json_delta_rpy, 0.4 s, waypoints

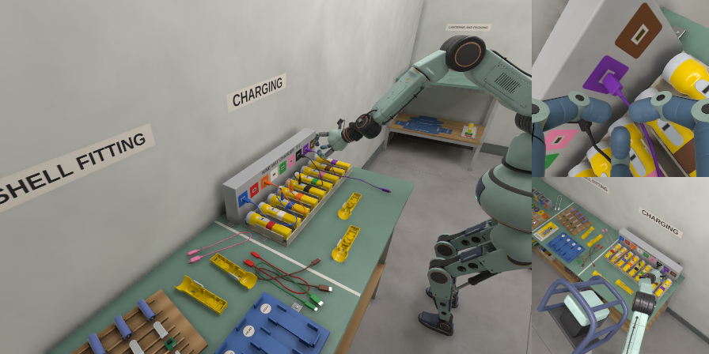R 671 243 123, 80 -6 -60, -60 -15 -79, 19, tips 0 -17 132, 15 8 132, -15 9 132. Base. Camera 184 1257 679, 52 -67 -53, -80 -59 -4

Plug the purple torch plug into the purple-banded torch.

{"arm": {"position": {"x": -72.5, "y": -3.7, "z": 34.5}, "rotation": {"roll": -4.3, "pitch": 17.5, "yaw": -13.9}, "thumb": {"thumb_x": 0.0, "thumb_y": 0.1, "thumb_z": 0.0}, "index": {"index_x": 0.1, "index_y": 0.6, "index_z": 0.5}, "middle": {"middle_x": 0.2, "middle_y": -0.2, "middle_z": -0.1}}, "base": {"forward": 0.0, "left": -0.2, "turn_left": 0.0}}
